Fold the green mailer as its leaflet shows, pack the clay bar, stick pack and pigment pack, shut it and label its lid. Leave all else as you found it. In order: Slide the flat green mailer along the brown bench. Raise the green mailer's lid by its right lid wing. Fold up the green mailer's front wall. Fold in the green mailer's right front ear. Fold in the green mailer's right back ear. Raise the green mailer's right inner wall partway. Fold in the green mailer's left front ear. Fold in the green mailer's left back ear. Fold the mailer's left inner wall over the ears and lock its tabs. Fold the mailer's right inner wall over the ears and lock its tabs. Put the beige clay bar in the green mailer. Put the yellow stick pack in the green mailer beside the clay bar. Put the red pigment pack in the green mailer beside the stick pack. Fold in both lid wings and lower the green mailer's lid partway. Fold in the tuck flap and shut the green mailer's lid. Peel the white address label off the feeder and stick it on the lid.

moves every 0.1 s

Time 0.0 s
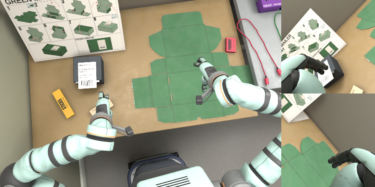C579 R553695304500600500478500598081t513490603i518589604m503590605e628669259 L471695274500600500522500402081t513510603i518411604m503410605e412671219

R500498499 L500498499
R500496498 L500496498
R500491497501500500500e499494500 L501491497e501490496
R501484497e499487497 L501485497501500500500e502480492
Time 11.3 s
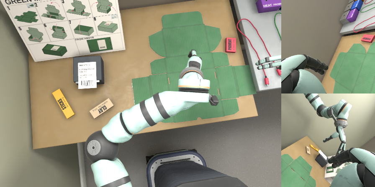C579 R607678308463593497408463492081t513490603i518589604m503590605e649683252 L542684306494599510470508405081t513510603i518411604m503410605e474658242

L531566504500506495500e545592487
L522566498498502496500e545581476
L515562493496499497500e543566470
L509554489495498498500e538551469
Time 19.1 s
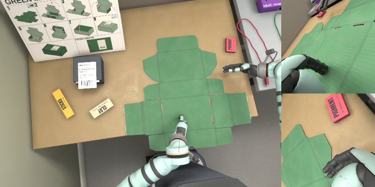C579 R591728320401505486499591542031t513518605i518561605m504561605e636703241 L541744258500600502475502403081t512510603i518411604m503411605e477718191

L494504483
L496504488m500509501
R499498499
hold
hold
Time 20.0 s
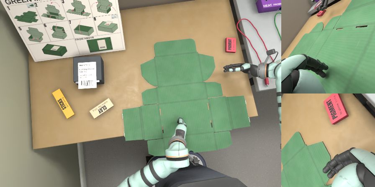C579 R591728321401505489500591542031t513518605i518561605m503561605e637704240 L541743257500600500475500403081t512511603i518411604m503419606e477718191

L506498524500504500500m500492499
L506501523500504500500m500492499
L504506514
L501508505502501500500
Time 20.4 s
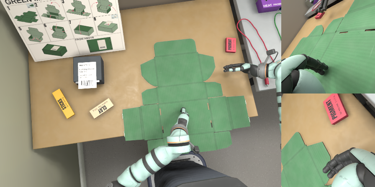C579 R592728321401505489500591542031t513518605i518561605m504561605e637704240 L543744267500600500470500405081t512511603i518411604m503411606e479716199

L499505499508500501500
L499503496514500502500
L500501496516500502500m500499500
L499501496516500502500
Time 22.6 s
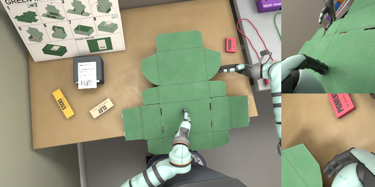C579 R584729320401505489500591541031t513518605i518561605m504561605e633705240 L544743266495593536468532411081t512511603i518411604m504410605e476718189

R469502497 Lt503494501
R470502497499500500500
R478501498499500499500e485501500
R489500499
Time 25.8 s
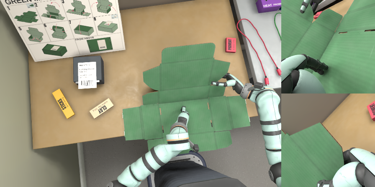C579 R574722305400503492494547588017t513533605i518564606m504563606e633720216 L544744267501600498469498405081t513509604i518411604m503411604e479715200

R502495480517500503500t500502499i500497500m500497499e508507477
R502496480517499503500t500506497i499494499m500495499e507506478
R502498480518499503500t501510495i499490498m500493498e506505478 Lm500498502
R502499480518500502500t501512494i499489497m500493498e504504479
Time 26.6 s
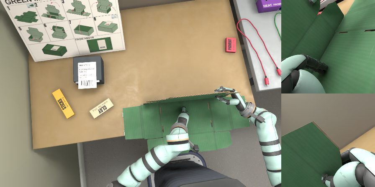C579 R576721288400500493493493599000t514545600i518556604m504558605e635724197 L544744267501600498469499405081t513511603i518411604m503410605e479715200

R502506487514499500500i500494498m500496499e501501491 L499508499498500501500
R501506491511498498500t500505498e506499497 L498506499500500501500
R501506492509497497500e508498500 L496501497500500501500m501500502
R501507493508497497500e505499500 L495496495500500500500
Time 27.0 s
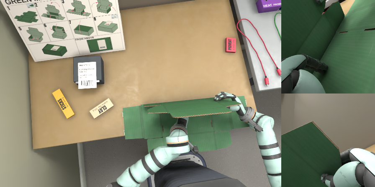C579 R576723283400503491490475596000t515544601i518555604m504557605e637724194 L543744267501600502469502405081t513511603i518411604m504408606e478716199

Rt499506497m500496499e501500500 L494490494502499499500
R500502498501499499500 L492487492503500499500m500501499
Ri499495499 L479488487502505500500
L464491483500509500500m499501498
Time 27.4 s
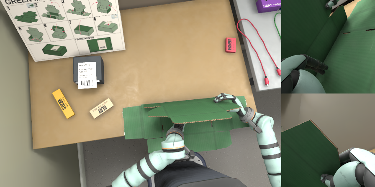C579 R577724282401505490489470595000t515544601i518555604m504557605e637724194 L538740263502600505466505406081t513511603i518411604m504410606e472715195

L458493483500510500500
L457493485499511500500
L456494488498513501500
R500501498500499499500i500494499 L456495492498514501500
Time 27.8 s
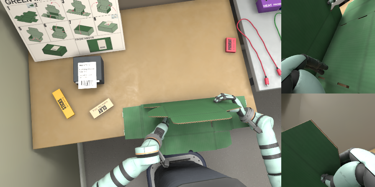C579 R577724282401505490489470595000t514544601i518555604m504557605e637724194 L519737257502600504450504413081t513511603i518411604m503411605e451703186

R501504492506496496500 L455495495498515501500
R501507486512493491500 L455496496498515501500
R501510484512493488500t499507497m500495499 L455496497498515502500
R501511484509494487500 L458496498498515502500
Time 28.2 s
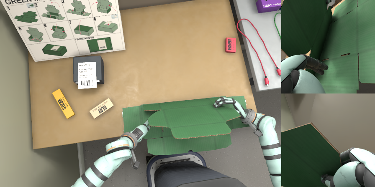C579 R577727277403518484478459589000t514543601i518555604m504558605e639724194 L498736255500600501432501427081t513511603i518411604m503411605e437684181

R501511487506496487500 L474497499499509501500
R501509491503497488500t501509496i499496499m500494498 L492498500
R501505495
R501503497499499497500
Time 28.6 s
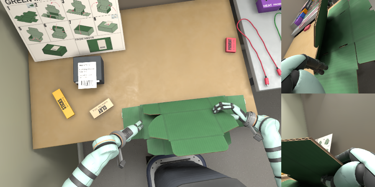C579 R577731273407533482468457585001t513543602i518554604m504560606e643723192 L491735255500600500426500433081t513511603i518411604m503411605e434678181

hold
Rm500491497
hold
hold
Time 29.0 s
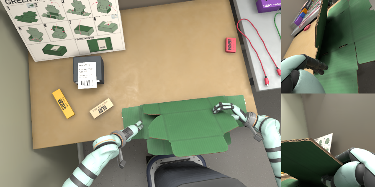C579 R578731273408534482468458585001t513543602i518554604m505560606e644723192 L492735255500600500426500433081t513511603i518411604m503411605e434678181

L501499499
L502499499
Rt502510495m499491497
L501499500
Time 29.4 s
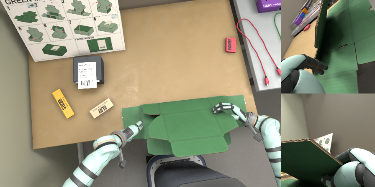C579 R578731273408534482468458585001t513543602i518554604m505560606e644723192 L492736255500600500426500433081t513511603i518411604m503411605e434678181

hold
hold
R498497505496501504500 L509500508500509500500
R496493510494502508500 L517502517500517500500
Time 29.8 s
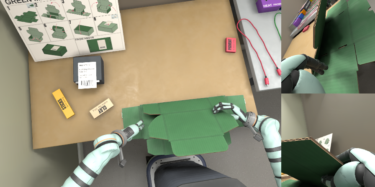C579 R577730273407531482469458586001t513543602i518554604m504559605e643723193 L493736256500600500422500437081t513511603i518411604m503411605e435679183

R497491514493503511500 L519503521500519500500
R498491516492505513500 L517502519500518500500
R499492516489507513500 L511500511500511500500
R499491516487507511500
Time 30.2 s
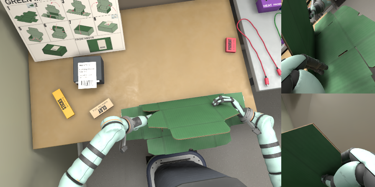C579 R576726280402511486483465592000t513544602i517554605m504557605e638724195 L500738264500600499409500458081t513511603i518411604m503411605e440683195

R498492516485506509500
R498493517483505507500
R498494518483503503500
R499495519484502499500
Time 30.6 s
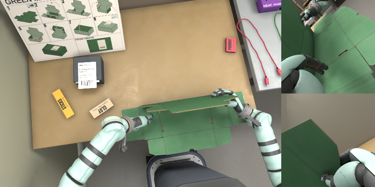C579 R574722288400499492492487599000t514544601i517555605m504556605e639724199 L500737264500600500409500458081t513511603i518411604m503411605e440683195

R499496519483501498500
R499498519482500498500t501509496i500494499m500496499
R499500518483500498500
R500500516485500498500
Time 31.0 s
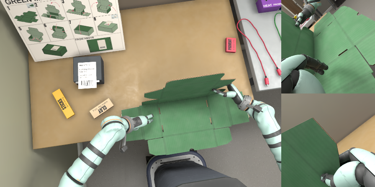C579 R573722297400500493493513599000t515545601i518555605m504556605e647718210 L500737264500600500409500458081t513511603i518411604m503411605e440683195

R501500510491500498500t500509495i499492497m500495498
hold
hold
R500498498500500500500
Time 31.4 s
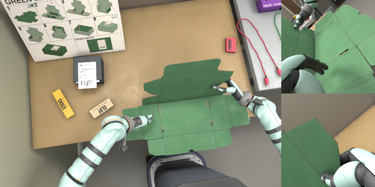C579 R573722300400501493493521598000t515545601i517555605m503555604e650716214 L500737264500600500409500458081t513511603i518411604m503411605e440683195

hold
R500499500499500500500t500507497i500494499m500497500 L503499501500501500500
R499500504495499499500t500503499i500498500m500499500 L520500505500503500500
R499500508491498499500t500499500i500501500m500501500 L538501510500505500500
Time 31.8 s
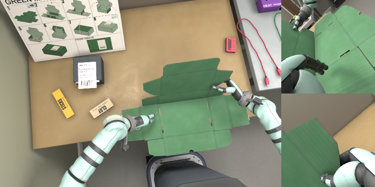C579 R573722301400501492493524597000t514544602i517556605m503555605e651715215 L504738265500600500409500460081t513511603i518411604m503411605e442685198

R500499507493498499500t500499500i500501500 L545501512500506500500
R502498503t500498500i500502500m500502500 L546500512500506500500
R502497500499500500500t500498500i500502500m500503500 L546500511501506500500
Rt500491501i500506500m500506500 L546501510501506500500
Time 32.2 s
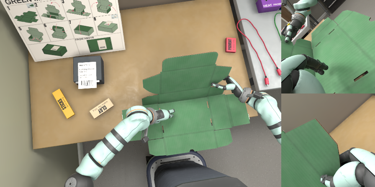C579 R573722303400501490491531595003t514542602i517558605m503557605e653713219 L524739271500600499405499468081t513511603i518411604m503411605e453690211

Rt499478502i500511500m500511500 L546504509500504500500
R500498499t499477502i500511500 L545506507500502500500
Rt499481501i500506500m500505500 L539508505
R502498499t499490501i501501500m500499500 L530509503
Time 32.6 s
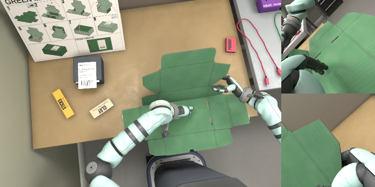C579 R573722303400501490491531595035t513521604i517569605m503568605e653712219 L543742275499600499404499472081t513511603i518411604m503411605e467693221

R514498501499500500500t499495500i501498500m500497500 L517510501
R526498504i500497500m500497500 L506510499
R531498505499500500500i500496500 L501508498
R532499505498500500500t500499500 Lm501498501
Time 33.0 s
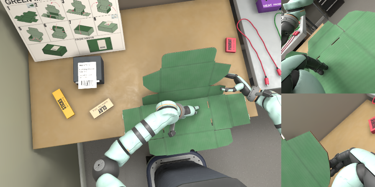C579 R583722304400501490491532594037t513516604i518567605m503565605e656711218 L548745275501600501404501472081t513511603i518411604m502411604e471696222

R533499506
R531499507499500500500i500498500 Lm501498502
R518499504i500499500 Lt500499500m501498502
R505499501
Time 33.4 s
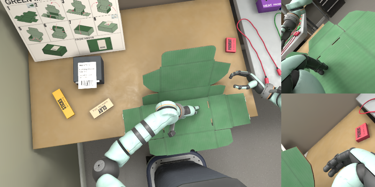C579 R595722307400501490491534594036t513515604i518564605m503564605e660709218 L548745276502600501404502472081t513511603i518411604m503412604e471696222

Lm501497502
hold
Lt499499500m501496502
hold
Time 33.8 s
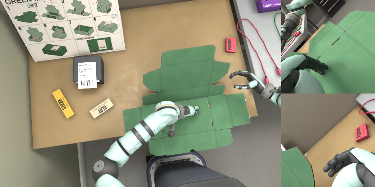C579 R595722307400501490491534594036t513515604i518564605m503564605e660709218 L548745276502600501404502472081t513510603i518411604m503411605e471696222

hold
Rt507503501i500505500m500501501
Rt528516498i501517499m500512502 Lt500499500
Rt542534486i503542489m500534500 Lt500498500m500500501
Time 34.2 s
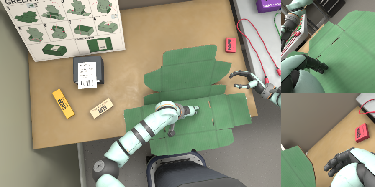C579 R595722307400501490491534594037t521518605i518569605m503567606e660709218 L548745276502600501404503472081t512509603i518411604m504408606e471696222

Rt538550471i504548480m500549491 Lt500498500
Rt513556462i504537478m501550479 Lt501497500m500502500
Rt493544469i502518485 Lt501497501m500503501
Rt487526481 Lm500504501
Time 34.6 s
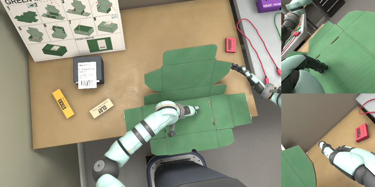C579 R595722307400501490491534594030t558577569i522617585m504623591e660709218 L548745276502600501404502472081t513508603i518411604m504407605e471696222

Rt492509493i500503496m500506494 Lm500505501
Rt495503500m500502498 Lt501498500m500506501
Rt497501500m500502499 L498506499499500502500
Lm500507502
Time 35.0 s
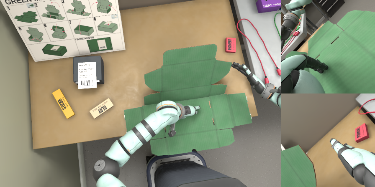C579 R595722307400501490491534594025t548587563i522620581m504629586e660709218 L549745276501600501404502472081t513509602i518411604m504407604e472696222

Rt501500500
Rt499501500m500500499 Lm500508503
Rm500499500 Lm500509503
hold
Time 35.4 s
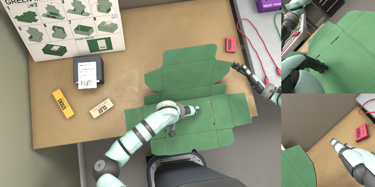C579 R595722307400501490491534594024t547587562i522620581m504628587e660709218 L549745276501600501404502472081t513508602i518411604m504407604e472696222

Rt501500500m500499500 L497506498m500510503
Rt501500500m500499500 Lm500511503
Rt499500500m500499500
Rt499500500m500504495 Lm500512502
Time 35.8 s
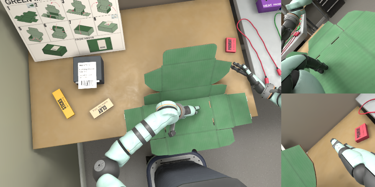C579 R595722307400501490491534594022t547587562i522620581m504624592e660709218 L549745276502600501404502472081t513508603i518411604m504407605e471696222

hold
Lm500513502
hold
Lm500514503
Rm500499500
Rm500503497 Lm500515503
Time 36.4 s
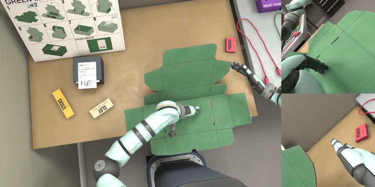C579 R595722307400501490491534594023t547587562i522620581m504626590e660709218 L549745276502600501404502472081t513508603i518411604m503408605e472696222

Lm500515502
hold
Rm500500499 Lm500516502
Rm500500499
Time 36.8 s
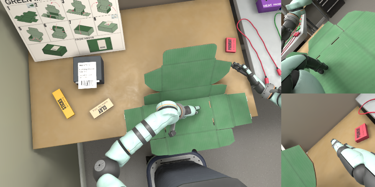C579 R595722307400501490491534594024t547587562i522620581m504628587e660709218 L549745276502600501404502472081t513508603i518411604m503408605e472696222

hold
Rm500499500 Lm501516502
Rm500503496 Lm501517502
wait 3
Lm500518502
hold
hold
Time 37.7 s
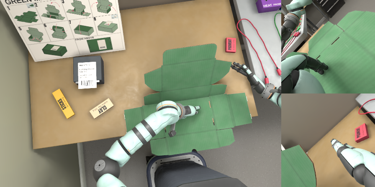C579 R595722307400501490491534594023t547587562i522620581m504626589e660709218 L549745276502600501404502472081t513508603i518411604m503411605e472696222

hold
Lm501517502
Lm501516502
Rm500499500
Rm500503496
Lm501514502
Lm501513502
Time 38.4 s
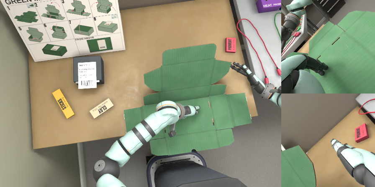C579 R595722307400501490491534594023t547587562i522620581m504626589e660709218 L549745276502600501404503472081t513507603i518411604m503413605e471696222

Lm501512502
Rm500499500 Lm501511502
Rm500502497 Lm501510502
Rm500503496
R503501489503499497500 Lm501508503
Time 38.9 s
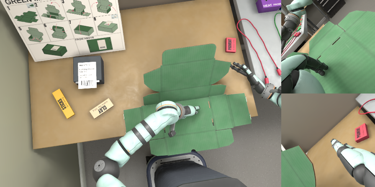C579 R595722307400501490491534594023t547587562i522620581m504625590e660709218 L549744276502600501404503472081t514507603i518411604m504414605e471696222

R510505469511495491500
R515508454518492487500 Lt499499500m500507502
R517509448519490486500m500499500 Lt499502501m500506502
R517510448519490486500m500503496 Lt499504501m500505502
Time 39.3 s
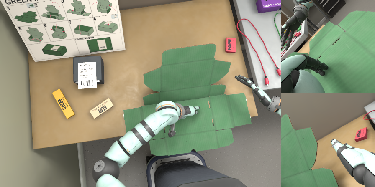C579 R601726289404521483486514598023t547587562i522620581m504626590e667710203 L549744276503600502404503472081t513507603i518411604m504414606e471696222

R516510448520490486500m500503496
R515510448519490486500 Lm500504502
R515510448519490486500 Lm500503502
R513512449519490486500 Lm500502502
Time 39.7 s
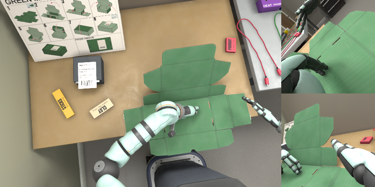C579 R609732266414547481473489596023t547587562i522620581m504626589e671709182 L549744276503600502404503472081t513510603i518411604m504414606e471696222

R511514450520490486500e494497453 Lt500501499m500502501
R508515451520489485500e489497453 Lm500501501
R505516452520489485500
R503519453520489485500 Lt500501500m500500501
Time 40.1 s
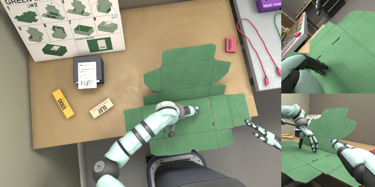C579 R614739245430570488455469584023t547587562i522620581m504626589e667707161 L548744275503600502404503472081t513510603i518411604m504413606e471696222

R499521456520490485500
R493522461520490485500 Lm500500501
R487524467520490485500 Lt500499500m500500501
R481526474520490485500 Lm500500501
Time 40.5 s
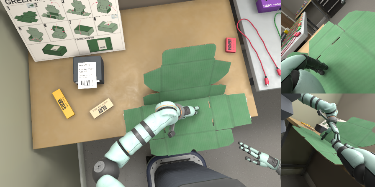C579 R612750228448585504435458564023t547587562i522620581m504626589e655705144 L548745275502600501404503472081t513511603i518411604m503412605e471696222

R476528479520490485500m500499500 Lm501500501
R470528487516491487500m500503496e470504489 Lm501500501
R464526501509495493500m500503496e484509504 Lt501500500
R460520514503498497500e493515517 Lm500500502e504503500
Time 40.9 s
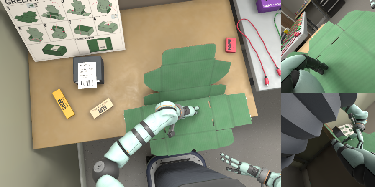C579 R599763223462590520422457545023t547587562i522620581m504626590e642707139 L548745275502600501404503472081t513510603i518411604m504410605e471696222

R457509524e499519526 Lt501499500
R464495523500501500500e505514524
R482481511500503500500e507502507 Lt500498500
R495474502500503500500e503496495 Lt500498501
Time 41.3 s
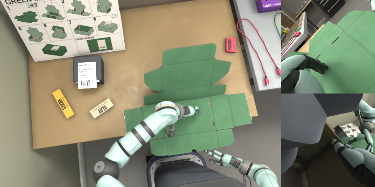C579 R584762230464591521421458546023t547587562i522620581m504626590e643713147 L548745275502600501404503472081t513509603i518411604m504410605e472697221

R499472501499502500500m500503496e499497494 Lt500497501
R500471505499501499500m500504494e499500500 Lt501497501
R500472510498500497500m500506493e499504506 Lt501496501m500502501
R500473515498500496500m499506492e498509514
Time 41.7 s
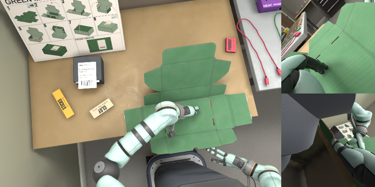C579 R584751232468593520421462548022t547587562i522620581m505623593e642713147 L548744275502600501404502472081t513508603i518411604m503409605e472697221

R499475520497500496500m498508490e497513522
R498479523496500495500m498508488e497515530 Lt501497500
R497483526496500494500m497509487e497516536 Lt501498500
R497488526496500493500m496509487e497515540 Lt501498500m501503501
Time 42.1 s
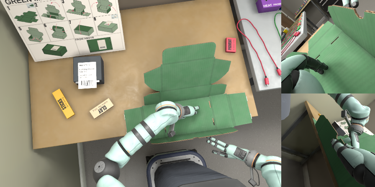C579 R584742241476596514418472549022t547587562i522620581m506623590e641719159 L548745275502600501404502472081t513507603i518411604m503409605e472697221

R498492525495500492500m496508490e496514541 Lm501504501
R498496523494501492500m495506492
R498500521495501492500m494505494
R499502517496500493500m494504495 Lt501498500m501505502
